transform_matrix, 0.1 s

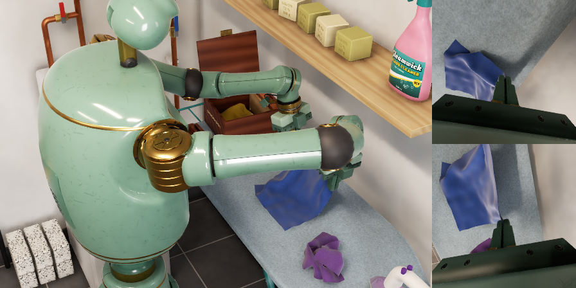R 531 -132 975, 8 21 -97, 100 2 8, 2. L 530 58 978, 13 -19 -97, 97 23 9, 2. Base. Camera -268 -1173 2016, 33 75 -58, 91 -41 -1
right matrix: -0.035 0.996 0.076 0.531 0.977 0.018 0.211 -0.132 0.209 0.082 -0.975 0.975; gripper: 0.002
left matrix: -0.210 0.969 0.134 0.530 0.953 0.233 -0.192 0.058 -0.217 0.087 -0.972 0.978; gripper: 0.002
base: 0.000 0.000 0.000

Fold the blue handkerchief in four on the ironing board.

right matrix: -0.035 0.996 0.080 0.529 0.978 0.018 0.209 -0.132 0.207 0.086 -0.975 0.976; gripper: 0.000
left matrix: -0.210 0.968 0.137 0.527 0.953 0.234 -0.194 0.058 -0.220 0.090 -0.971 0.980; gripper: 0.000
